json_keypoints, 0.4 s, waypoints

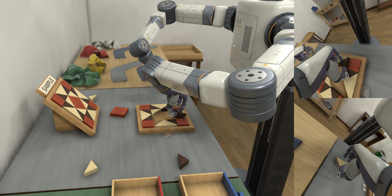R 418 -172 25, 0 0 -100, -100 0 0, 19, tips 17 23 107, 17 71 108, 6 43 74, -10 40 66, -21 39 60. L 401 127 35, -4 4 -100, 72 69 0, 14, tips 18 -27 107, 17 -66 108, 6 -46 63, -10 -43 55, -22 -42 50. Camera 587 899 475, -8 -90 -43, -100 9 0
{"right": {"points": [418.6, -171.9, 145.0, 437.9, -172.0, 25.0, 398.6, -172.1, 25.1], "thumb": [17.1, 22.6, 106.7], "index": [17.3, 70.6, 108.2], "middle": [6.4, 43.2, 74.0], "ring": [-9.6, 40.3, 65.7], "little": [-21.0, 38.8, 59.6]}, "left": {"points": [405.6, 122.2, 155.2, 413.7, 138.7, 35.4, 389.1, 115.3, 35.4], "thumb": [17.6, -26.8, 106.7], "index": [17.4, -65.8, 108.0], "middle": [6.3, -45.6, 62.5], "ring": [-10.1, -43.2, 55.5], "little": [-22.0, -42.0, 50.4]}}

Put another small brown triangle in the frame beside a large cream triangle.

{"right": {"points": [417.8, -170.9, 128.2, 437.3, -170.9, 8.2, 397.4, -171.0, 8.3], "thumb": [17.1, 22.7, 106.7], "index": [17.3, 70.7, 108.3], "middle": [6.4, 43.2, 74.1], "ring": [-9.7, 41.9, 64.3], "little": [-21.6, 38.8, 59.6]}, "left": {"points": [406.8, 121.8, 143.7, 409.1, 134.3, 23.9, 394.6, 120.5, 23.9], "thumb": [17.4, -32.2, 104.2], "index": [18.7, -59.8, 105.1], "middle": [6.3, -44.7, 63.4], "ring": [-10.2, -43.4, 55.3], "little": [-21.6, -42.0, 50.3]}}
